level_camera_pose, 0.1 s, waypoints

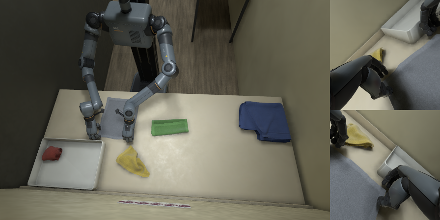R -504 1158 320, 2 100 -1, -1 -1 -100, 35, tips 17 21 124, 26 72 125, 6 73 124, -15 73 121. L -291 1159 302, 0 100 -1, 19 1 98, 36, tips 17 -21 124, 26 -73 125, 6 -73 124, -15 -74 121. Base. Camera 1196, -3 92 39, 100 4 0
R374789330502600499499499400035t500500500i500500500m500500500r500500500 L427790326500600499519501598036t500500500i500500500m500500500r500500500 B500500500

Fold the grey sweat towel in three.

R374791330502600499499499400036t500500501i500501500m500501500 L427791326i500499500
